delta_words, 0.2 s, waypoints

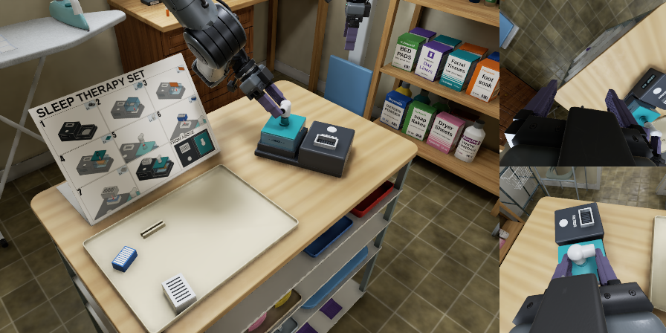R 92 599 953, 69 67 -29, -38 -1 -92, 46. L 325 516 1234, 0 100 0, -15 0 -99, 94. Base. Camera 742, 1 65 76, 100 -1 0

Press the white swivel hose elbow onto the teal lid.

R left 1 down 5 tipnear 1 close 10 L right 0 B500501499
